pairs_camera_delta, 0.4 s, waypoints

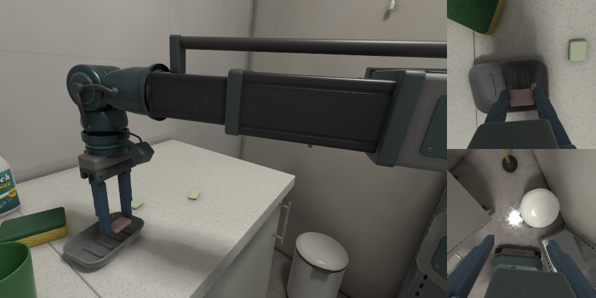R 411 -19 942, -6 94 33, 98 -1 20, 80. L -199 131 413, -6 94 33, 40 -28 87, 36. Camera 1187, 6 -94 -33

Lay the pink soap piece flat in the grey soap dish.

R: position x=+0 y=+0 z=+0 rotation rx=+0.1 ry=+0.0 rz=+0.1 | L: position x=+2 y=+1 z=-2 rotation rx=+0.5 ry=-0.4 rz=-0.2 grip=-5
